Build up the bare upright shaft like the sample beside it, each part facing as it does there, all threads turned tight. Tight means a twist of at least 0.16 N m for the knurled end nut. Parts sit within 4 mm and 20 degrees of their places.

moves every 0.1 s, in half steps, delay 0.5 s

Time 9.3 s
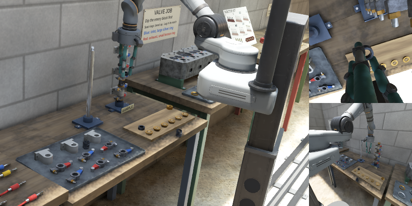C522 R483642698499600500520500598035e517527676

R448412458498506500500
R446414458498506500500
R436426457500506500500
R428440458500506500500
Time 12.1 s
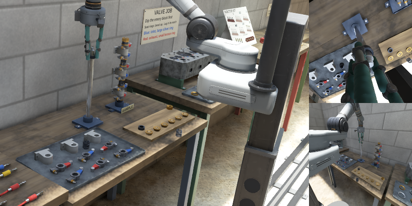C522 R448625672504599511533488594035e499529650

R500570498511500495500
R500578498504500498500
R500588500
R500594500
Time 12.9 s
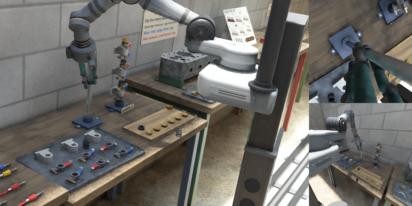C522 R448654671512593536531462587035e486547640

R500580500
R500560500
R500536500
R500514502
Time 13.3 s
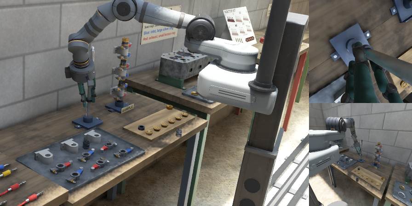C522 R448677671513593536531462587035e480567640

R500504502
hold
hold
R500504500500500500514
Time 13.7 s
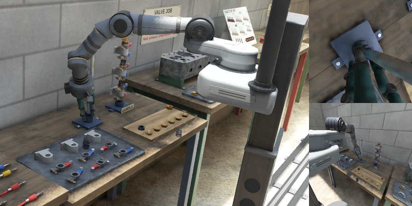C522 R448691671512593536531462587035e480579639

hold
hold
hold
hold
hold
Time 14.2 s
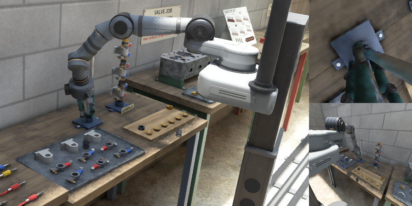C522 R448691671512593536531462587035e480580639

hold
hold
R497478490498500502500
R495458473496500502500
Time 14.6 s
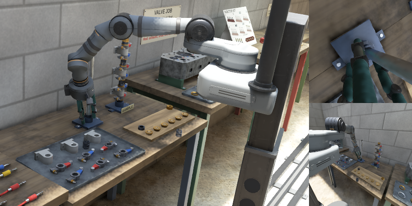C522 R448691671512593536531462587049e480580639

R500456444485500505500
R510468425477502508507
R524480440479508508500
R540490464485514507500
R562498484491522505500
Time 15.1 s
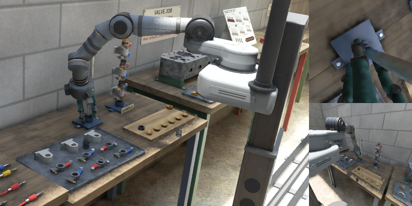C522 R448690670512593535531463588049e480578639

R583500497494528503500
R596500502494532503500
R602498503491536505500e539468534
R606498501491536505500e549474535
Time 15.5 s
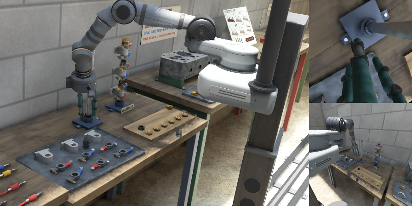C522 R450682657507597524534475591053e481564638

R608500501494536503500
R608500501494538501500
R609502499492538501500
R606500501492536501500
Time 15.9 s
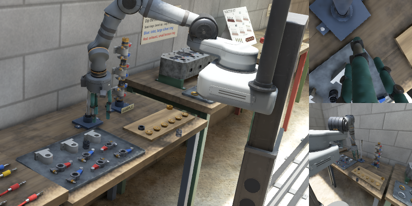C522 R466682655507598517552482583056e486555641

R602502503494534501500
R576512502494528499500
R548522501494520499500
R518518500496510498500
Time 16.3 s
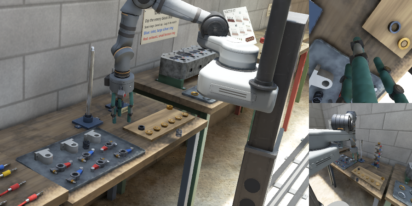C522 R490681655507599511574487566056e498550647

hold
R500500500
hold
R502504502
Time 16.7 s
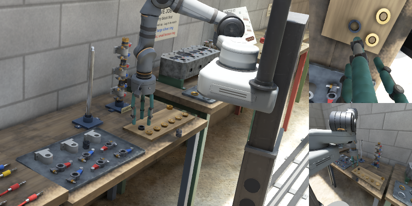C522 R510682656507600505588491547056e514550652

R507520507
R515538510
R513546507
R506542505
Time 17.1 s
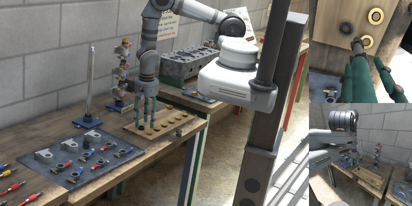C522 R513684655508600503590491543056e514552653

R502524502
hold
hold
hold
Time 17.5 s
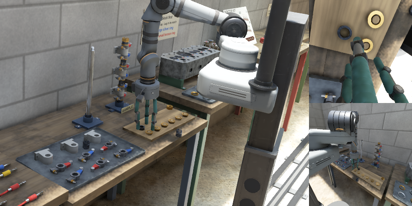C522 R515690657509600503590491543056e516559655

hold
R498500500502500500482
hold
hold
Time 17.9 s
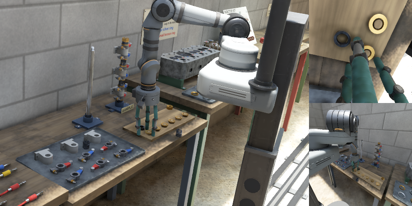C522 R515694657508600503590491543056e516562655

hold
hold
hold
R500486500
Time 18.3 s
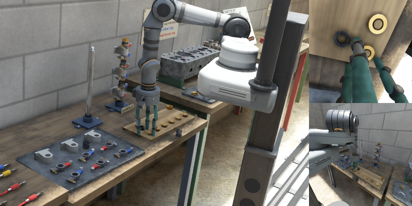C522 R515694657508600504590491543056e517562655

R500458500
R488436501504496498500
R470426503509490495500
R453420505513484491500
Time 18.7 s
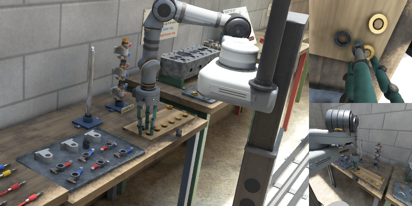C522 R515694657508600504590491543040e517562654

R443416508517480488500
R439412510517476488500
R437408510515476490500
R436408512511478489500
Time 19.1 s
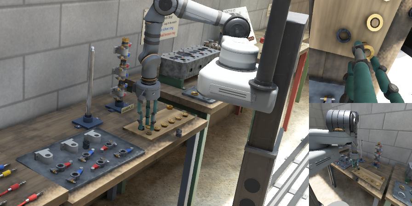C522 R514686657508600505589490544040e517554654

R436408512507478491500
R436408512505476492500
R438408512503476494500
R438406512498478496500
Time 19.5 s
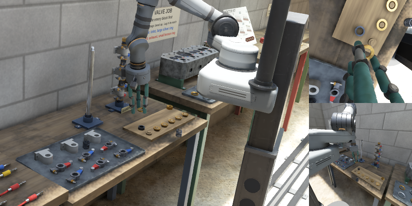C522 R501665660514597519580478556040e510535647

R436406514496478498500
R438408514494478499500
R440408514490478501500
R440406514488478503500
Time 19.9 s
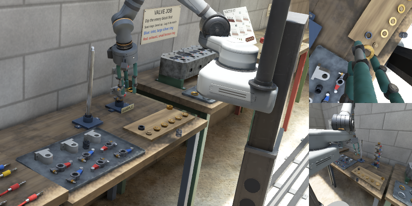C522 R489647662516596524569472566040e510527645

R438406516483478504500
R434412517483478506500
R426424520485476509500
R424444520489480505500
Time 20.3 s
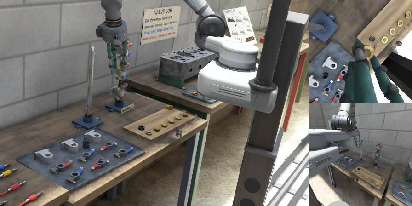C522 R476627664513596523557473578040e513520646

R432468519494486501500
R451486511498490502500
R477496506
hold
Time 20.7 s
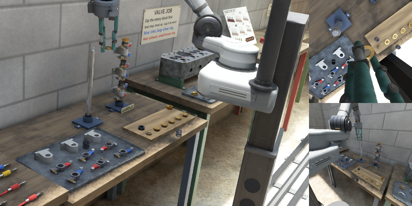C522 R463607668507599513544485589040e514517649

hold
hold
hold
hold
